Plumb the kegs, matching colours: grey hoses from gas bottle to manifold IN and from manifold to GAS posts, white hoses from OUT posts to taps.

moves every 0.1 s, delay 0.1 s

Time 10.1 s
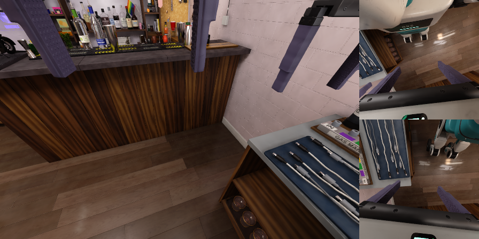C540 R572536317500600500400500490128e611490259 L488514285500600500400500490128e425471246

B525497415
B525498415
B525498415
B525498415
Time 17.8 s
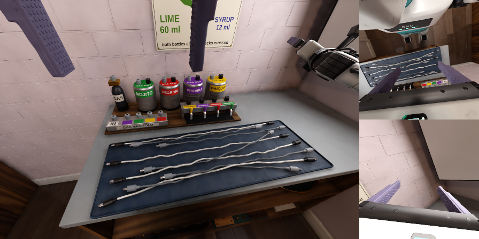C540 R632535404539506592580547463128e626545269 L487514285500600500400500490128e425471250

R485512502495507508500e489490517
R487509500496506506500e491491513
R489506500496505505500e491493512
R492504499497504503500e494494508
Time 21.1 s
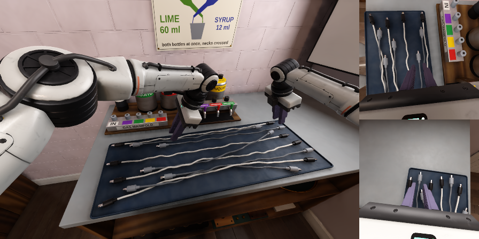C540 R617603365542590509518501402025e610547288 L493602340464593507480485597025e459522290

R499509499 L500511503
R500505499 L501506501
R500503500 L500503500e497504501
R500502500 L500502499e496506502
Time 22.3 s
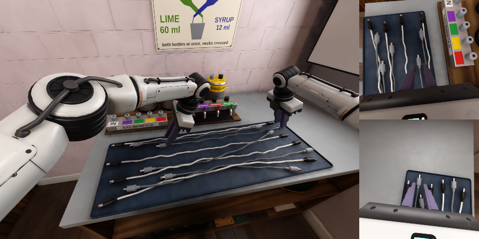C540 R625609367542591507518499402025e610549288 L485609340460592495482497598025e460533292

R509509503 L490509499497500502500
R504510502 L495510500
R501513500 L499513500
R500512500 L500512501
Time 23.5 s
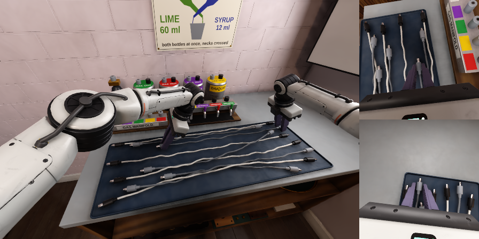C540 R628616368541591507518500402025e609552288 L483616340458591493482500598016e460538292

hold
hold
hold
hold
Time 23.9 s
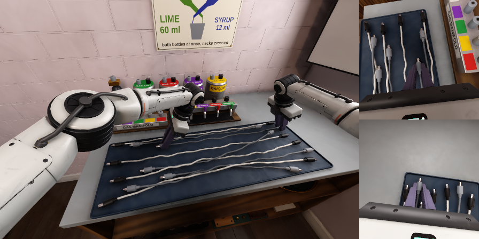C540 R628616368541591508518500402016e609552288 L483616340458591493482499598016e460538292

R499496499 L501496501
R496490499 L502489501
R489481499500501502500e501490501 L501478502501498498500
R480475498500503504500e500487501 L498470503502496496500
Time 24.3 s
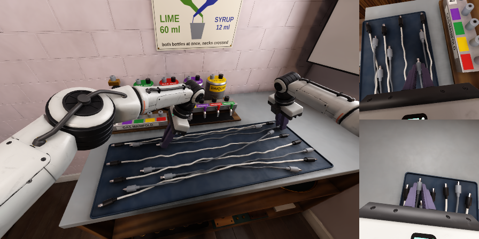C540 R626612367540591507518500402016e609550288 L483611340459591493481499598016e459535292

R467470496500506507500 L491462506503493493500e476470502
R456468495500508510500 L485456507504490491500e465466500
R448468494500509512500 L479453509505488489500e458467498
R444469493500510513500 L476454509506487488500e455471495
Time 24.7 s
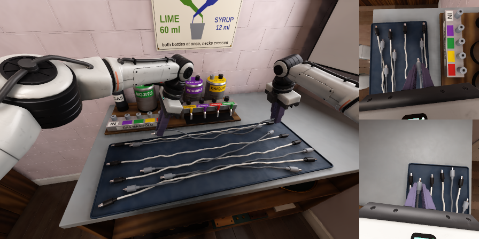C540 R611600365530595505508502400016e608546289 L478595343470595494470496595016e450525293

R441470494500511514500 L475453510506486487500e456474492
R441470494500511515500 L475453510506486487500e460477490
R442469494500511515500e489488507 L474452511506486487500e464480488
R442469494501511515500e491482505 L474453511506486488500e468483486
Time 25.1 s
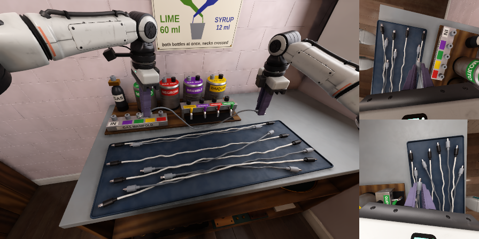C540 R585587363510599502491503400016e603542293 L467575348490599499449496586016e431512289

R441472494501511514500e492484504 L474456511506486488500e471485486
R440475494501510514500e490491506 L474460511507487489500
R438481493502509514500e492500504 L473468511508489490500
R437486493504508514500e494503504 L473476510510490491500
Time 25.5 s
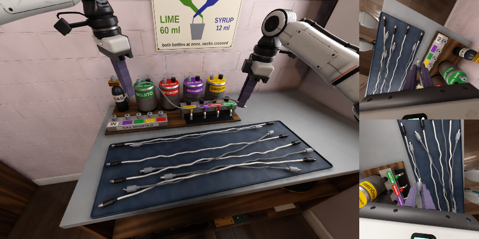C540 R555574360487599505474502404016e598536296 L454554353509599511431498573016e414505281

R437491492505507513500 L473484510510490492500
R435494492505507512500 L473487510511491493500
R435498492505507512500 L472491510511492493500
R435497492505507512500 L471490510511492493500
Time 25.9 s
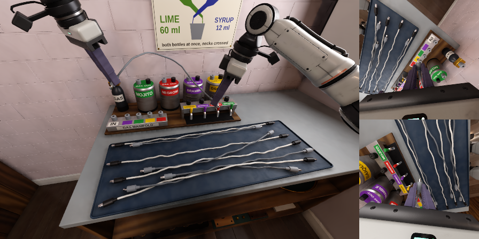C540 R530571357473595514464504407016e596538298 L444549357516595526422496563016e403505276

R435496491506506512500 L471490510511492494500
R435496491506506512500 L472490510511491494500
R436496492506507512500 L472490510511491493500e476506479
R436495493506507512500 L471489509511492493500e478506479
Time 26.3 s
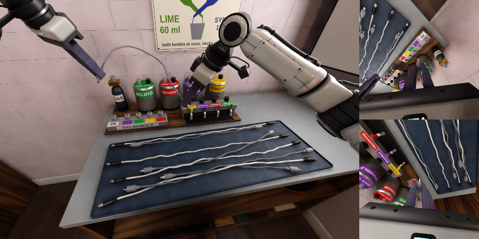C540 R498569353458586527453504412016e586544302 L430544362522586546413495550016e387509265

R436495492506506513500 L471489509511492493500
R436496492506506512500 L471490510511491493500
R437497493506506512500 L472490510511491494500
R438498494506506512500 L473492512511492494500
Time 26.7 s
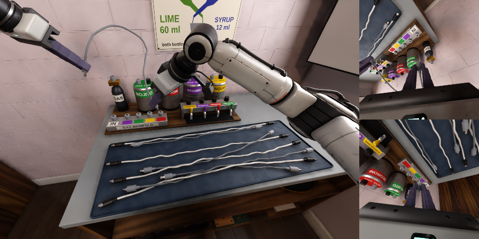C540 R473568350448577537445503417016e576547304 L418540366523576561408497539016e381512259

R442504500507506512500 L479497518512493494500
R447512509508505513500 L486503525513494494500
R453521519509504513500 L496511534514495495500e497513502
R458529526509503513500 L504517541515496496500e502512510
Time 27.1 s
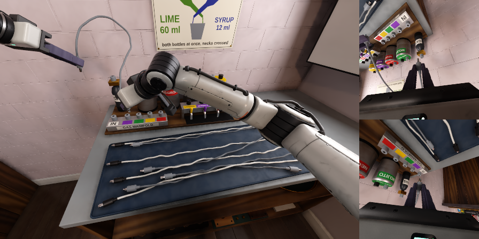C540 R448571352438561549438501422016e561553305 L411539375523561576404500529016e376518254

R463532529509503512500 L508520544514497496500e507513518
R467532530509502510500 L510522543512497496500
R471528528507502507500 L510520540509498498500
R474524526504501504500 L509518537506499499500
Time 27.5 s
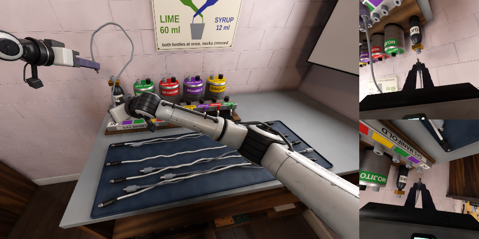C540 R432584364431544558435500424016e550566301 L414548394522545587403500524016e379523261

R478519523502501502500e472495495 L508515532
R482516519e474490496 L506513526501499500500
R488511515 L505510519
R493509511 L503507513
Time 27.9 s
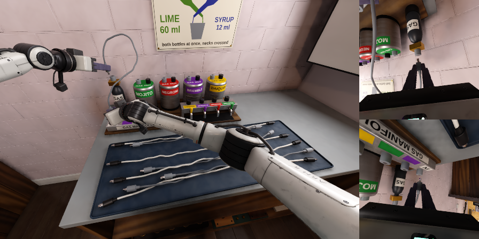C540 R422591372430540559435499424016e537566298 L417555406522541589403500524016e387529272

R497506507 L502505508
R499504503 L501504503
L500502500
R501501501
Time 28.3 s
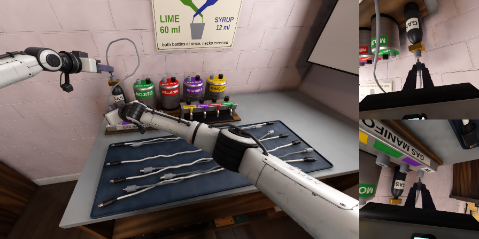C540 R420594374431540560435500424016e532564297 L418557409521541589403500523016e390531276

L500501500
hold
R500500500
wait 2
R499498502 L500499501
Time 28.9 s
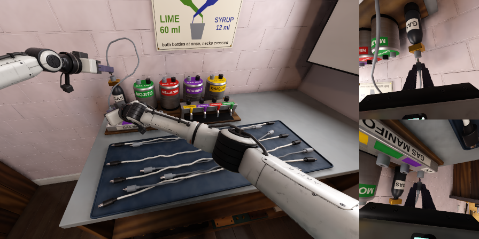C540 R420594375431540560435500424016e532564297 L418557409521541589403500523016e390531276

R497497503 L499498502500501499500
hold
R499501500 L499501500
R501503500 L500503500
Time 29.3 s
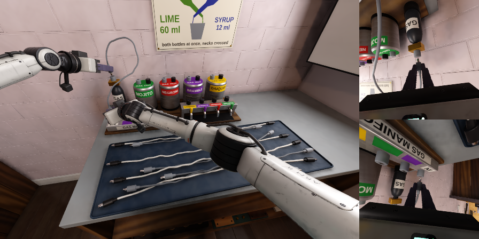C540 R419593375431540560435500424016e531563296 L418557410522541588403501524016e391531276

R501504500 L500504500
R500505501500500499500 L500505500
R500506501 L500506500
R501508500 L500510499499500501500
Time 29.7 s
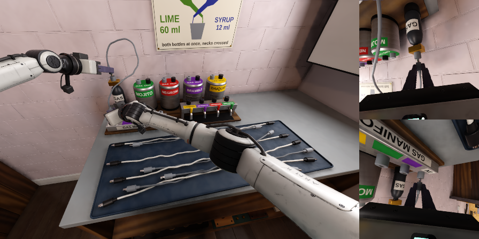C540 R419595376431540560435500424016e530564296 L418558410522540589403501524016e390532276

R502511500499501499500 L500514499497500501500
R503511500498501498500 L500514498
hold
hold
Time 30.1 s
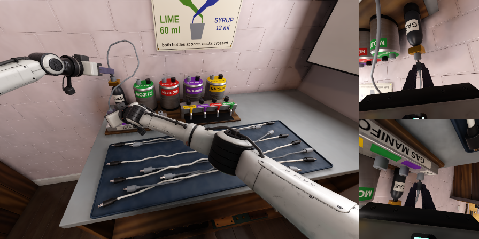C540 R419596376431540560434500424016e529565296 L418559410522540589403500524016e390533276

hold
R503507500 L500519498495500501500
R503508500 L500526497493500501500
L499528497493500501500e503501502
L499533496492500501500
